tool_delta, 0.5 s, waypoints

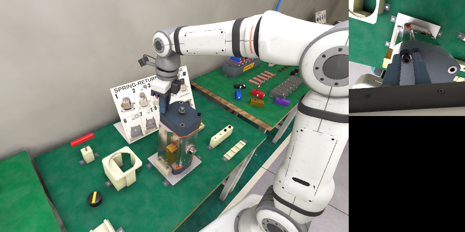R -1 406 520, 0 100 0, 42 0 91, 19. Base. Camera 1451, 5 65 76, 100 -8 0

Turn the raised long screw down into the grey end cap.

R500500500501500373500
